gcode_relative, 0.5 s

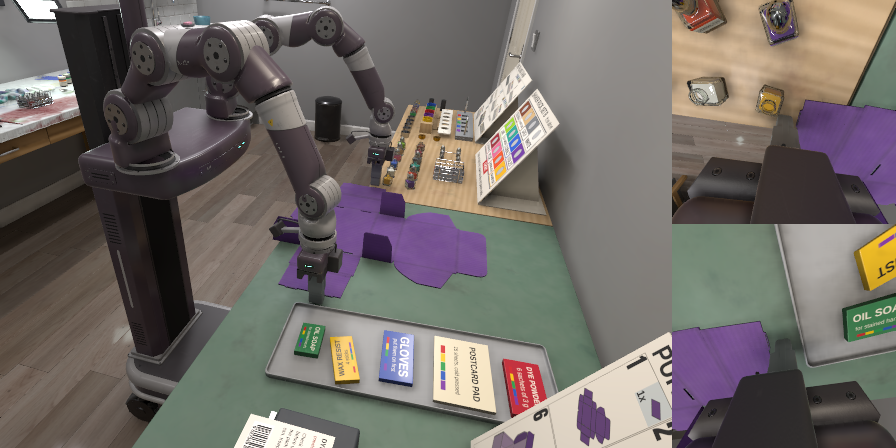R 478 -284 13, 1 0 -100, -2 -100 0, 0. L 490 296 15, 0 0 -100, -1 -100 0, 0. Base. Camera 662 -918 574, -20 84 -51, 96 26 5

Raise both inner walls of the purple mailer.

T1 G91 G1 X0.8 Y1.7 Z-3.2 A0.0 B0.0 C0.0 S0.3
T2 G91 G1 X0.0 Y-1.0 Z-3.6 A0.0 B0.0 C0.0 S0.1
